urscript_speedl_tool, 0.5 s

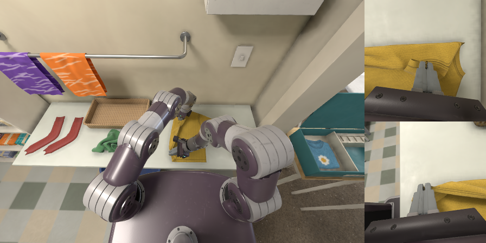R -62 830 310, -69 72 0, 0 1 100, 3. L -12 804 541, -21 97 11, 36 -3 93, 4. Base. Head 0 57. Camera 876, 0 84 54, 100 0 0

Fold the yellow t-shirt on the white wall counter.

speedl(in_tool([-0.023, 0.000, 0.008, 0.00, 0.21, 0.01]), a=5) # right
rq_move(253) # right
speedl(in_tool([-0.035, 0.008, 0.059, -0.05, 0.09, 0.31]), a=5) # left
rq_move(254) # left
set_base([0.000, 0.000, 0.000])
set_head([0.00, 0.00])
